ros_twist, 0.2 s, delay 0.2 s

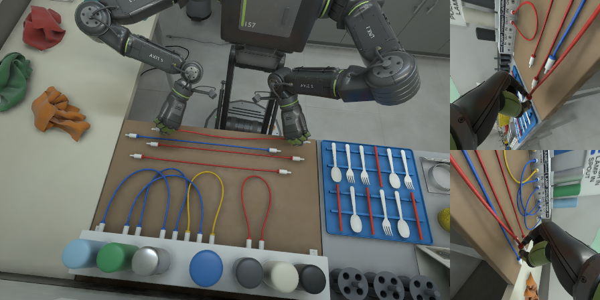R 398 -283 57, 13 -63 -77, 98 20 0, 0, tips 15 39 123, 18 62 127, 7 45 63, -10 43 56, -21 38 54. L 347 192 56, -2 64 -77, -100 -2 1, 0, tips 15 -37 123, 16 -60 126, 7 -44 67, -9 -40 59, -21 -38 54. Base. Camera 765 -18 810, -40 -5 -92, -19 98 3

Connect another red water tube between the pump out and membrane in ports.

right_twist: {linear: {x: 0.075, y: 0.002, z: 0.059}, angular: {x: -0.01, y: 0.01, z: 0.79}}
right_gripper: {position: 0.000}
right_thumb: {thumb_x: 0.000, thumb_y: 0.000, thumb_z: 0.000}
right_index: {index_x: -0.002, index_y: 0.007, index_z: 0.005}
right_middle: {middle_x: 0.000, middle_y: 0.000, middle_z: 0.000}
right_ring: {ring_x: 0.000, ring_y: 0.000, ring_z: 0.000}
right_little: {little_x: 0.000, little_y: 0.000, little_z: 0.000}
left_twist: {linear: {x: 0.134, y: -0.062, z: 0.060}, angular: {x: -0.03, y: 0.02, z: -0.96}}
left_gripper: {position: 0.000}
left_thumb: {thumb_x: 0.000, thumb_y: 0.000, thumb_z: 0.000}
left_index: {index_x: 0.000, index_y: 0.000, index_z: 0.000}
left_middle: {middle_x: 0.000, middle_y: 0.000, middle_z: 0.000}
left_ring: {ring_x: 0.000, ring_y: 0.000, ring_z: 0.000}
left_little: {little_x: 0.000, little_y: 0.000, little_z: 0.000}
cmd_vel: {linear: {x: 0.000, y: 0.000}, angular: {z: 0.00}}
